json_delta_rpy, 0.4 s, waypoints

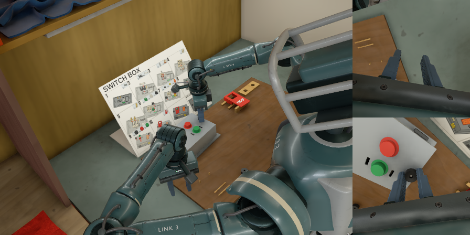R 558 -113 93, 0 0 -100, 77 -64 0, 22. L 339 199 143, 0 0 -100, 46 89 0, 39. Base. Camera -182 577 957, 61 -47 -64, -68 -72 -12

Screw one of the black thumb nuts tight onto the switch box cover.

{"right": {"position": {"x": 0.9, "y": 0.1, "z": -1.0}, "rotation": {"roll": 0.0, "pitch": 0.0, "yaw": -54.1}, "grip": 0.14}, "left": {"position": {"x": 0.7, "y": 0.1, "z": -0.4}}, "base": {"forward": -0.1, "left": 0.1, "turn_left": 0.0}}
